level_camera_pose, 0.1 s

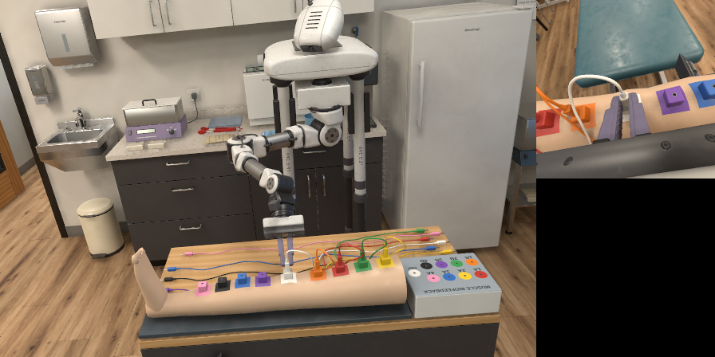R -15 695 974, 1 65 -76, -100 1 -1, 11. Base. Camera 1712, -4 42 91, 100 9 0
R496674493501565424400501499011 B500500500

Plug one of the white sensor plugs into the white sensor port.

R496674494501565424400501499025
